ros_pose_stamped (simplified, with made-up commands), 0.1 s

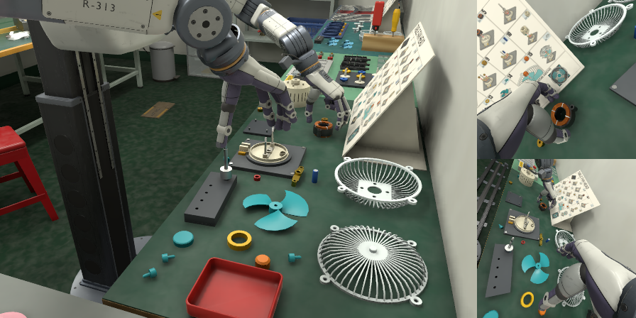R 458 -259 193, 0 -1 -100, 49 87 0, 96, tips 15 -12 123, 21 106 124, 4 106 125, -13 107 122, -28 104 102. L 535 189 38, 0 0 -100, -98 21 0, 68, tips 15 -6 124, 23 -88 125, 6 -89 125, -10 -40 67, -21 -39 60. Base. Camera 628 -820 459, -28 83 -48, 95 32 0
right_pose: {position: {x: 0.4581, y: -0.2588, z: 0.1931}, orientation: {x: 0.255, y: 0.967, z: -0.003, w: 0.002}}
right_gripper: {position: 0.0960}
right_thumb: {thumb_x: 0.0150, thumb_y: -0.0120, thumb_z: 0.1231}
right_index: {index_x: 0.0211, index_y: 0.1057, index_z: 0.1242}
right_middle: {middle_x: 0.0040, middle_y: 0.1063, middle_z: 0.1253}
right_ring: {ring_x: -0.0125, ring_y: 0.1067, ring_z: 0.1216}
right_little: {little_x: -0.0281, little_y: 0.1044, little_z: 0.1022}
left_pose: {position: {x: 0.5346, y: 0.1886, z: 0.0382}, orientation: {x: 0.629, y: -0.778, z: 0.001, w: 0.001}}
left_gripper: {position: 0.0679}
left_thumb: {thumb_x: 0.0149, thumb_y: -0.0057, thumb_z: 0.1244}
left_index: {index_x: 0.0233, index_y: -0.0883, index_z: 0.1253}
left_middle: {middle_x: 0.0062, middle_y: -0.0888, middle_z: 0.1253}
left_ring: {ring_x: -0.0100, ring_y: -0.0404, ring_z: 0.0665}
left_little: {little_x: -0.0214, little_y: -0.0392, little_z: 0.0599}
base: {forward: 0.0000, left: 0.0000, turn_left: 0.000}

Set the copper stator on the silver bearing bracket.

right_pose: {position: {x: 0.4582, y: -0.2589, z: 0.1930}, orientation: {x: 0.255, y: 0.967, z: -0.003, w: 0.002}}
left_pose: {position: {x: 0.5346, y: 0.1887, z: 0.0252}, orientation: {x: 0.629, y: -0.778, z: 0.001, w: 0.000}}
left_gripper: {position: 0.0678}
left_thumb: {thumb_x: 0.0150, thumb_y: -0.0054, thumb_z: 0.1244}
left_index: {index_x: 0.0234, index_y: -0.0881, index_z: 0.1253}
left_middle: {middle_x: 0.0062, middle_y: -0.0884, middle_z: 0.1261}
left_ring: {ring_x: -0.0100, ring_y: -0.0404, ring_z: 0.0666}
left_little: {little_x: -0.0212, little_y: -0.0392, little_z: 0.0600}
base: {forward: 0.0000, left: 0.0001, turn_left: 0.000}
